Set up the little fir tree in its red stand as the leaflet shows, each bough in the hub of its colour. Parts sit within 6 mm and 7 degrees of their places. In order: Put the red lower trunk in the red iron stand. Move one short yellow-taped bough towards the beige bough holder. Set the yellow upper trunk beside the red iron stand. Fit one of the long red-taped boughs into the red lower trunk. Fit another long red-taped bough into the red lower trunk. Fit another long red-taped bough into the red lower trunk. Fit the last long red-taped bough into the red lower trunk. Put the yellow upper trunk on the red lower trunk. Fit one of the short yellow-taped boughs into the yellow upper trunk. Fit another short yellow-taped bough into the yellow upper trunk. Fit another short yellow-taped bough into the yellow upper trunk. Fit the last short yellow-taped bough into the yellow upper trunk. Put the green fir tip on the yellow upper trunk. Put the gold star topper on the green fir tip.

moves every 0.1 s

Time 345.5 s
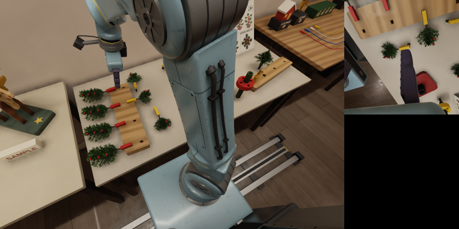C556 R450596361480598498470495595072e504518299

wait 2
R501500501
R502501503500501500500
R503502504499502501500
R505502506499502501500
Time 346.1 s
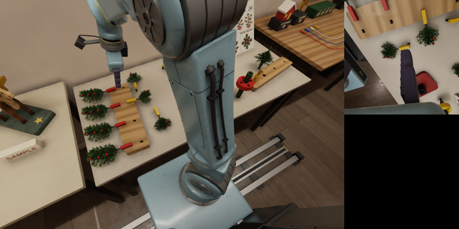C556 R450596361479598498471496595072e504518300

R507502508499503502500
R508503509498503502500
R509504511498504502500
R511505513498505502500
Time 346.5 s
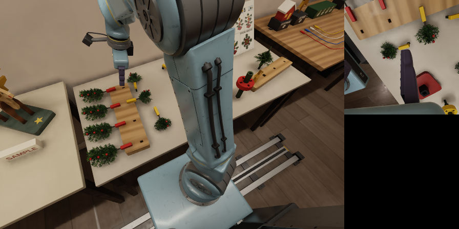C556 R453597365477597497475497597072e504518302

R513505513498505503500
R515505515498506504500e506501510
R516505517498506504500e507501511
R518506518498507504500e505502511
